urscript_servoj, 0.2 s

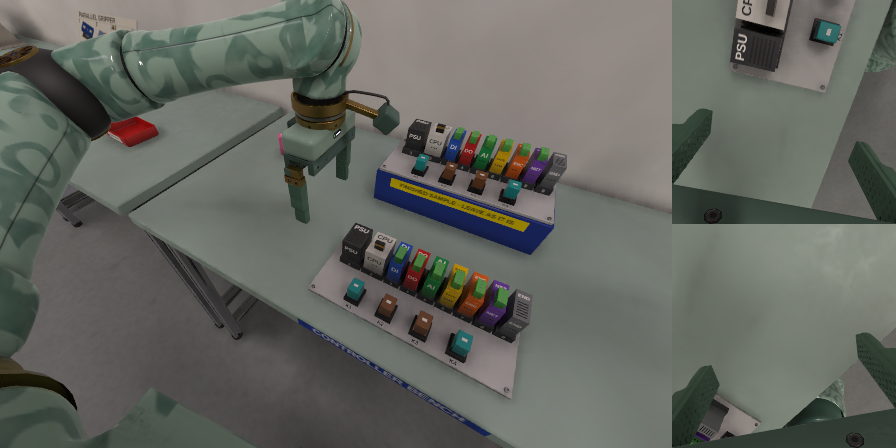R joints 124 73 -97 92 149 -136 115, 452 -469 250, 0 1 -100, -70 -71 0, 110. L joints 106 41 -83 108 141 -123 12, 463 173 201, 0 0 -100, -99 14 0, 110. Torso joints 297. Base. Head 22 47. Camera 157 29 482, 64 26 -73, 37 -93 0
servoj([2.1613, 1.2816, -1.6879, 1.6024, 2.6042, -2.3756, 2.0100]) # right
rq_move(0) # right
servoj([1.8513, 0.7169, -1.4563, 1.8815, 2.4620, -2.1423, 0.2095]) # left
rq_move(1) # left
set_torso([0.297])
set_base([0.000, 0.000, 0.0000])
set_head([0.3813, 0.8126])

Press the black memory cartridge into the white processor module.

servoj([2.1603, 1.2808, -1.6877, 1.6003, 2.6026, -2.3749, 2.0081]) # right
servoj([1.8951, 0.7832, -1.4642, 1.8956, 2.5266, -2.1813, 0.1878]) # left
set_base([0.000, 0.000, 0.0003])
